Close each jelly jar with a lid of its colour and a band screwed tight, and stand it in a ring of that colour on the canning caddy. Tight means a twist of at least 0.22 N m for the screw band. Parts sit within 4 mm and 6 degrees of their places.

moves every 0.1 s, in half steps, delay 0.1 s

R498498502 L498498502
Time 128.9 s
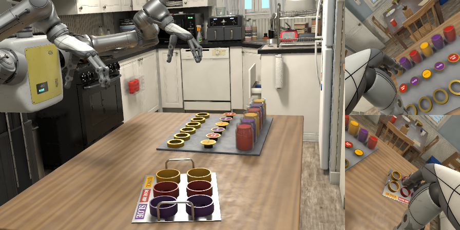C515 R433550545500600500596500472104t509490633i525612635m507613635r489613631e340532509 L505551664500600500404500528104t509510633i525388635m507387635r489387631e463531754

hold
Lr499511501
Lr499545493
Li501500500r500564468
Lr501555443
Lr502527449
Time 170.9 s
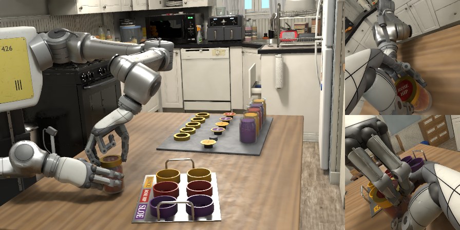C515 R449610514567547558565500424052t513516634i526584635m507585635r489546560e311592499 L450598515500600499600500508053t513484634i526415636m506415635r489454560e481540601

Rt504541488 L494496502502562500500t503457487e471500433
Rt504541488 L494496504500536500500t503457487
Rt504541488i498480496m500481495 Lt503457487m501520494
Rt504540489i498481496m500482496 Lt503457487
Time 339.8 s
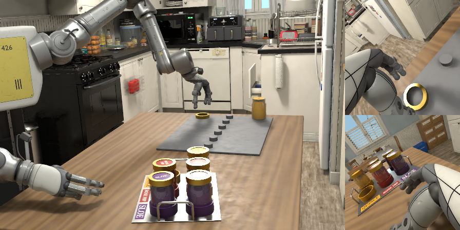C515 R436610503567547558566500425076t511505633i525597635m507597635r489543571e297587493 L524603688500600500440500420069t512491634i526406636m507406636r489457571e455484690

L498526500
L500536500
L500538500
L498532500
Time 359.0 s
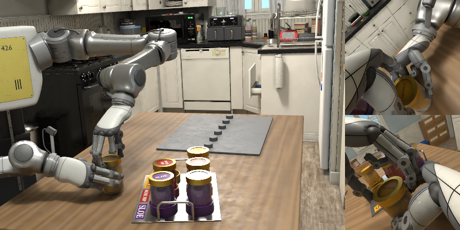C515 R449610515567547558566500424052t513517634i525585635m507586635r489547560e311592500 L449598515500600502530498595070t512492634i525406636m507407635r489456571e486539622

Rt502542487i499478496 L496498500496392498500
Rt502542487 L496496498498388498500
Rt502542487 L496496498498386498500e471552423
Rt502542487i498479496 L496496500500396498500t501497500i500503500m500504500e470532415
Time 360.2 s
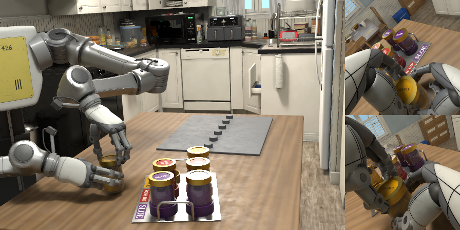C515 R449610515567547558566500425052t513517634i526585635m507586635r489547560e311592500 L450598515500600500414500551054t513484634i526415635m507414635r489456570e478555602

Rt502541487 L498498502500570500500t504457487i498523495m499521494r500500497
Rt502541487 L498498504500594500500t504457487r500500497e533462578
Rt502541487 L498498504498606502500t504457487r500500497
Rt502541487 L498498502498610502500t504457487r500499497
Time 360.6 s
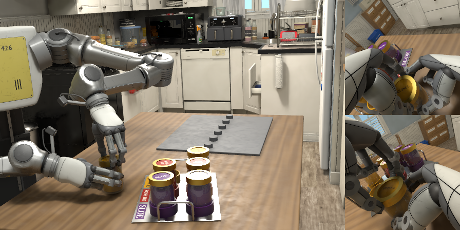C515 R449610515567547558565500424052t513517634i526585635m507586635r489547560e311592500 L449598515501600501455499589052t513483634i526415635m506415635r489456566e484547617

Rt502541487 L498498502498606502500t504457486r500499497
Rt502541487 L496498502500600502500t504457486r500499497e511424513
Rt502541487 L498498500500594502500t504457486r500499497
Rt502542487 L500498500498590502500t504457487
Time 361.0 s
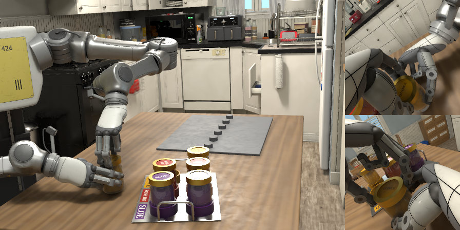C515 R449610515567547558565500424052t513517634i526585635m507586635r489547560e311592500 L449598516501600502530498595052t513483634i526415635m506415635r489455562e486533620

Rt502541487 L498498500498588502500t504457487r500499498
Rt502541487 L498498500500594502500t504457486i497523495r500499499
Rt502541487 L496498502500604502500t504457486
Rt502542487 L494496502500610502500t504457486
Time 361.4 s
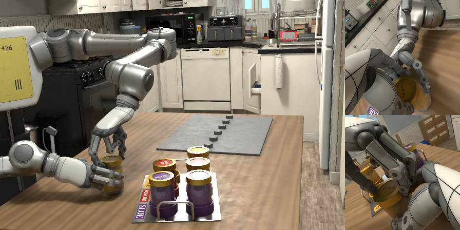C515 R449610515567547558565500424052t513517634i526585635m507586635r489547560e311592500 L450598515501600500584499554052t513483634i526415635m506415635r489454560e484533609

Rt502542487 L494496500502612500500t503457486m501521494e461524394
Rt503542487 L492496500502600500500t503457486
Rt503542487 L492496502502582500500t503457486
Rt503542487 L494496504502554500500t503457486e471504441
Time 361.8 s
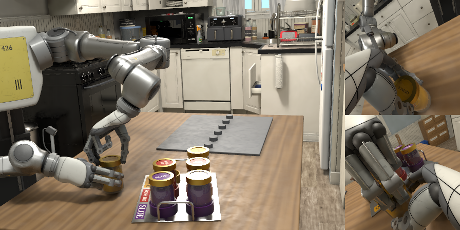C515 R449610514567547558565501424052t513517634i526585635m507585635r489547560e311592500 L450598515500600499598500481052t513483634i526415635m507415635r489453560e477536592

Rt503542487 Lt503457487
Rt503542487i498482496m500482496 Lt503457487
Rt502541488i498482497m500483497 L498498504502504500500t503457487
Rt502540488i498483497 Lt503457486
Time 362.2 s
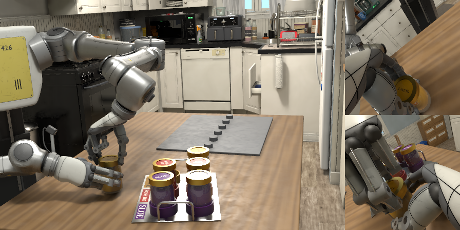C515 R449610515567547557564500423052t513516634i526583635m506585634r489547560e311593501 L450598515500600499594500467053t513483634i525415635m506415635r489453560e476536589

Rt502538490i498484497m500484497 Lt503457486
Rt500519497i499492499m500492499 Lt503457486
Rt500499500i501500500m500499500 Lt503457487
Ri501501500m500501500 Lt503457487
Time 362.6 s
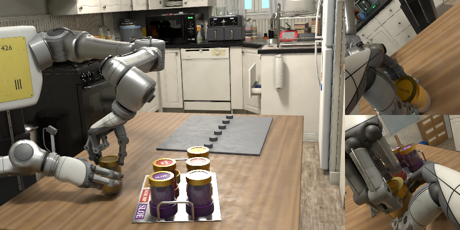C515 R449610515567547557564500423053t513515634i525583635m506585634r489547560e311593501 L450598515500600499594500466052t513483634i526415635m506415635r489453560e476536589

Lt503457486
R486498491t500501500i500502500m500501500 L498484502t503458487
R471498479t500500499i500502500m500501500 L498464502t503458487m500520494
R457498468t499497499i500505500m500505500r500499501 L516446505500486498500t502458487
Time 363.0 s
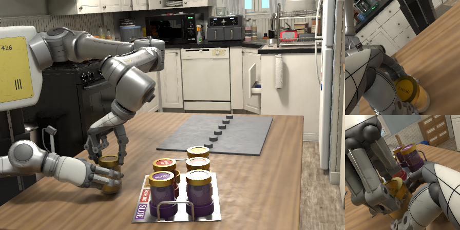C515 R447610512567547558565500424057t512513634i526586635m506587634r489547560e308592499 L450595515499600500594501465052t513483634i526415635m507415635r489453560e476535589

R452500462t499493499i499508500m500509500r500498505 L544436510502466498500t502458487
R454498464t499492500i499511500m501512501r500497507 L571442515500454500500t502459487e524468547
R459498468m501510501r500497507 L593456518500448500500t502459488m499520495e524472551
R473498479i500504500m501505501r500499506 L603468521500446500500t502459488e522480549
